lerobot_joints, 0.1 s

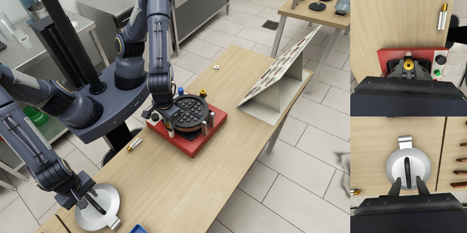R joints 9 24 -19 113 -18 36 -13, 380 -366 940, 0 0 -100, 2 -100 0, 41. L joints -16 40 15 104 -35 53 -44, 423 35 981, 0 0 -100, -99 14 0, 25. Torso joints 580. Base. Camera 848 -300 1692, -47 41 -78, 76 64 -12
{"right_j1.pos": 8.5, "right_j2.pos": 23.8, "right_j3.pos": -19.0, "right_j4.pos": 113.3, "right_j5.pos": -17.9, "right_j6.pos": 36.3, "right_j7.pos": -12.8, "right_grip.pos": 37, "left_j1.pos": -15.5, "left_j2.pos": 40.3, "left_j3.pos": 15.0, "left_j4.pos": 103.5, "left_j5.pos": -35.3, "left_j6.pos": 52.7, "left_j7.pos": -44.5, "left_grip.pos": 23, "t1.pos": 580.3, "forward.pos": 0.0, "left.pos": 0.0, "turn_left.pos": 0.0}

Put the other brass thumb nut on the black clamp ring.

{"right_j1.pos": 8.5, "right_j2.pos": 23.7, "right_j3.pos": -19.1, "right_j4.pos": 113.4, "right_j5.pos": -17.9, "right_j6.pos": 36.3, "right_j7.pos": -12.8, "right_grip.pos": 37, "left_j1.pos": -11.6, "left_j2.pos": 41.2, "left_j3.pos": 20.3, "left_j4.pos": 103.6, "left_j5.pos": -39.0, "left_j6.pos": 54.4, "left_j7.pos": -65.5, "left_grip.pos": 1, "t1.pos": 580.3, "forward.pos": 0.0, "left.pos": 0.0, "turn_left.pos": 0.0}
